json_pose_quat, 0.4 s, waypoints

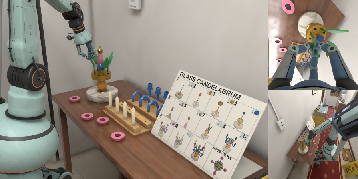R 349 89 243, 33 -6 -94, 92 -23 33, 1, tips 0 -9 146, 7 6 144, -3 6 146. Base. Camera -538 -1146 669, 65 66 -38, 71 -70 -1
{"arm": {"position": [0.349, 0.089, 0.243], "rotation": [0.125, 0.776, 0.608, 0.111], "gripper": 0.001, "thumb": [0.000, -0.009, 0.146], "index": [0.007, 0.006, 0.144], "middle": [-0.003, 0.006, 0.146]}, "base": [0.000, 0.000, 0.000]}

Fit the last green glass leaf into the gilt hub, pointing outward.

{"arm": {"position": [0.349, 0.089, 0.229], "gripper": 0.015, "thumb": [0.000, 0.008, 0.135], "index": [-0.012, -0.006, 0.130], "middle": [0.017, -0.009, 0.128]}}
